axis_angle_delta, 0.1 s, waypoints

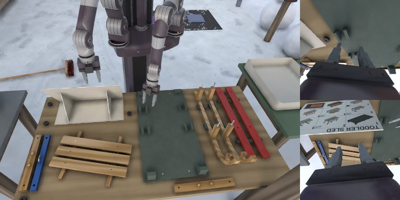R 347 -403 344, 0 0 -100, 15 99 0, 50. L 387 -114 104, 25 -22 -94, 69 72 2, 52. Base. Camera 1108 -426 994, -61 27 -74, 37 93 3

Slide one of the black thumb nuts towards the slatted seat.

right position: 0.0 0.1 0.0; rotation: 0.16 0.13 0.98 0.7
left position: -1.2 -5.3 -2.0; rotation: -0.42 -0.29 -0.86 6.1
base: 0.1 -0.1 0.1
